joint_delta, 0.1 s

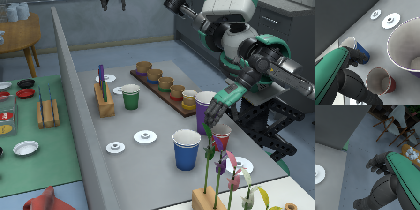R joints 145 61 -85 81 -102 100 -144, 580 -397 1112, 0 0 -100, 94 -35 0, 76, tips 15 1 125, 21 92 126, 4 92 125, -12 92 122, -27 93 108. L joints 144 118 -97 136 84 -83 18, 399 408 898, 1 1 -100, -100 0 -1, 92, tips 15 7 125, 21 -100 125, 4 -101 125, -12 -101 122, -28 -100 105. Torso joints 103. Base. Camera 922 1284 1495, -28 -83 -48, -95 32 0

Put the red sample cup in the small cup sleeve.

R500500500501500500501501t500500500i500500500m500500500r500499500l500501500 L488513487508487520496494t500496500i500507500m500506500r500505500l500502501 B500500500
